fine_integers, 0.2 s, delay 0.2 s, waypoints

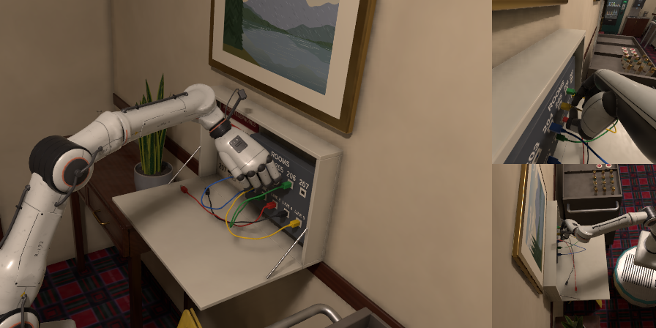R 718 281 182, 50 20 -84, 32 -95 -4, 0, tips 24 53 155, 27 80 158, 9 62 98, -14 57 88, -30 56 79. Base. Camera 298 -845 821, 27 86 -44, 96 -26 7
71788,28059,18225,-28603,-4577,-8334,0,2427,5282,15495,2686,8011,15787,891,6167,9844,-1359,5703,8830,-2964,5619,7927,0,0,0

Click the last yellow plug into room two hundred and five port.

72984,28650,18277,-28588,-4590,-8380,0,2761,7253,14416,3015,6029,14471,897,6167,9282,-1450,5786,8296,-2948,5732,7510,-3,7,6
